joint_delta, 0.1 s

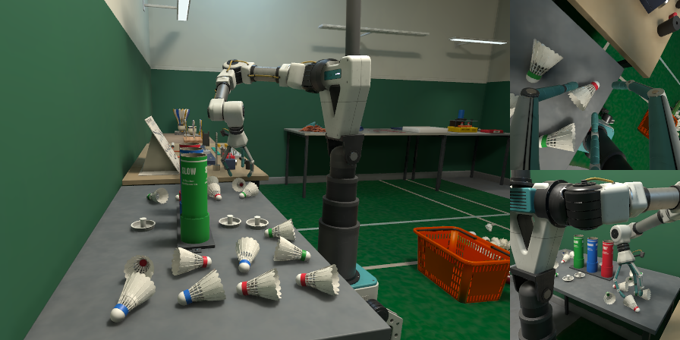R joints 104 44 -127 115 -93 86 66, 351 -262 82, -20 -38 -90, -98 -1 22, 77, tips 0 -45 199, 39 22 199, -39 22 199. Torso joints 321. Base. Camera 719 1105 374, -30 -93 -20, -95 30 2

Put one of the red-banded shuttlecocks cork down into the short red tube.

R497501498499495497501501t500500500i500500500m500500500
